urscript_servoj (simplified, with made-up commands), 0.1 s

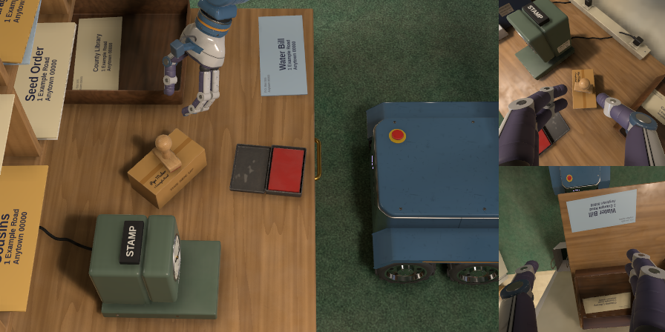R joints 123 -23 66 15 -55 -76, 628 -38 202, -2 1 -100, 5 100 1, 126, tips 0 -75 146, 12 74 147, -12 74 147. L joints 124 1 77 129 31 -5, 725 326 225, 40 39 -83, 70 -71 0, 43, tips 0 31 145, 12 -29 147, -12 -29 146. Torso joints 785. Camera 529 1222 1435, 5 -53 -85, -100 -3 -3
right: servoj([2.1479, -0.3977, 1.1556, 0.2666, -0.9662, -1.3307])
right: rq_move(0)
right: set_thumb([0.000, -0.075, 0.146])
right: set_index([0.012, 0.074, 0.147])
right: set_middle([-0.012, 0.074, 0.147])
left: servoj([2.1677, 0.0213, 1.3353, 2.2511, 0.5357, -0.0891])
left: rq_move(169)
left: set_thumb([0.000, 0.031, 0.145])
left: set_index([0.012, -0.029, 0.147])
left: set_middle([-0.012, -0.029, 0.146])
set_torso([0.785])

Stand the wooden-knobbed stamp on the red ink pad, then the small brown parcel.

halt
